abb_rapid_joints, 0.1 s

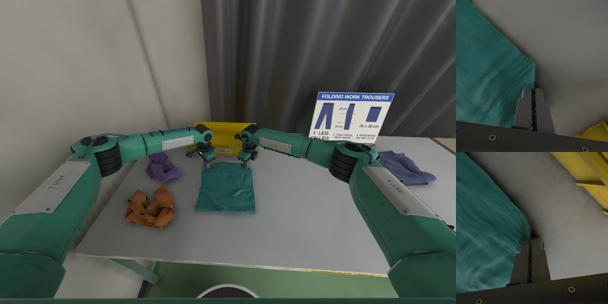R joints 78 19 -94 66 -98 78 1, 703 -103 20, 0 -1 -100, 74 -67 0, 2. L joints 81 19 -101 66 88 -74 -3, 706 113 20, -1 0 -100, 78 63 -1, 3. Torso joints 635. Base. Head 0 42. Camera 141 0 632, 74 0 -67, 0 -100 0
T_ROB_R: MoveAbsJ [77.6,18.9,-93.9,66.4,-98.1,78.3,1.1], vmax, fine, tool0;
T_ROB_R: g_MoveTo 1.9;
T_ROB_L: MoveAbsJ [81.3,19.3,-100.8,66.1,88.0,-74.2,-3.3], vmax, fine, tool0;
T_ROB_L: g_MoveTo 2.7;
Set_torso [634.7];
Set_base [0.0,0.0,0.0];
Set_head [-0.1,42.0];

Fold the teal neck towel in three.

T_ROB_R: MoveAbsJ [78.1,19.6,-93.9,68.2,-97.9,78.8,-0.4], vmax, fine, tool0;
T_ROB_R: g_MoveTo 4.7;
T_ROB_L: MoveAbsJ [81.8,20.0,-100.6,67.9,88.0,-74.8,-4.3], vmax, fine, tool0;
T_ROB_L: g_MoveTo 4.5;
Set_base [0.1,0.1,0.0];
